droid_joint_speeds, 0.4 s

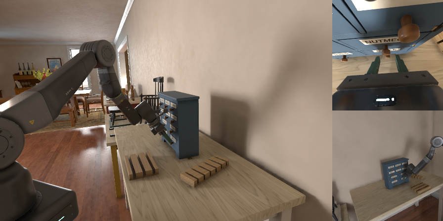R joints -87 68 71 -57 29 95, 221 703 873, 43 36 -83, 65 -76 1, 44. Torso joints 536. Base. Camera 586 -192 1252, -37 90 -21, 93 37 -4

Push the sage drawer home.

[-0.14, -0.38, 0.29, 0.14, 0.15, -0.05, 0.37, 0.000, 0.000, 0.000, 0.000]
